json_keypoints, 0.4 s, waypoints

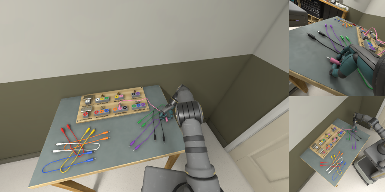R 463 93 -3, -41 -11 -91, -27 96 0, 12, tips 15 22 90, 15 57 91, 5 36 63. Base. Camera 20 171 654, 69 10 -71, 15 -99 0
{"arm": {"points": [511.4, 106.6, 106.4, 467.1, 78.0, -2.6, 458.6, 108.6, -2.5], "thumb": [14.6, 22.1, 89.8], "index": [14.5, 56.6, 91.0], "middle": [5.2, 36.4, 62.6]}, "base": [0.0, 0.0, 0.000]}

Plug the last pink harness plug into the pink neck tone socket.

{"arm": {"points": [511.5, 106.3, 104.3, 465.8, 81.8, -4.5, 459.5, 104.5, -4.5], "thumb": [14.5, 26.1, 90.8], "index": [15.7, 49.0, 91.5], "middle": [5.2, 36.4, 62.9]}, "base": [-0.1, 0.1, 0.000]}
